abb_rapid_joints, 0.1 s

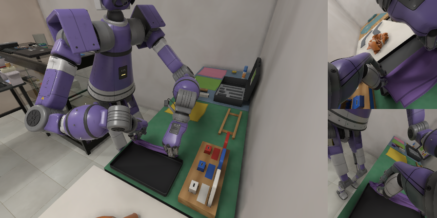R joints 32 42 -26 114 81 -92 -62, 304 -148 871, -11 -2 -99, -25 97 1, 0, tips 20 38 123, 23 57 124, 7 46 125, -10 43 56. L joints 64 10 -60 82 54 -63 -22, 471 -110 868, 3 1 -100, -25 97 0, 0, tips 16 -36 123, 26 -47 125, 3 -44 123, -10 -43 56. Torso joints 481. Base. Camera 737 -425 1351, -57 61 -55, 73 68 -2
T_ROB_R: MoveAbsJ [32.0,42.1,-26.2,114.1,81.2,-92.0,-61.8], vmax, fine, tool0;
T_ROB_R: g_MoveTo 0.0;
T_ROB_R: Set_thumb [20.1,38.0,122.7];
T_ROB_R: Set_index [22.8,56.8,123.5];
T_ROB_R: Set_middle [6.9,45.8,124.9];
T_ROB_R: Set_ring [-10.2,42.8,56.1];
T_ROB_L: MoveAbsJ [64.2,10.0,-59.7,82.3,54.1,-63.3,-22.0], vmax, fine, tool0;
T_ROB_L: g_MoveTo 0.0;
T_ROB_L: Set_thumb [16.4,-35.8,123.2];
T_ROB_L: Set_index [25.5,-46.8,124.5];
T_ROB_L: Set_middle [3.4,-43.8,123.4];
T_ROB_L: Set_ring [-10.3,-42.8,55.9];
Set_torso [481.4];
Set_base [0.0,0.0,0.0];

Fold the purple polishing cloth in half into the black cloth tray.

T_ROB_R: MoveAbsJ [31.1,44.4,-24.4,110.5,83.0,-91.7,-67.0], vmax, fine, tool0;
T_ROB_R: g_MoveTo 0.4;
T_ROB_R: Set_thumb [16.8,51.6,117.4];
T_ROB_R: Set_index [22.4,54.3,122.7];
T_ROB_R: Set_middle [5.1,37.5,119.9];
T_ROB_R: Set_ring [-10.1,42.1,56.4];
T_ROB_L: MoveAbsJ [65.1,4.9,-60.6,75.4,52.9,-60.9,-23.1], vmax, fine, tool0;
T_ROB_L: Set_thumb [16.6,-51.4,117.7];
T_ROB_L: Set_index [20.7,-37.8,120.5];
T_ROB_L: Set_middle [5.4,-38.0,119.8];
T_ROB_L: Set_ring [-10.3,-42.8,55.8];
Set_base [0.1,-0.1,0.0];
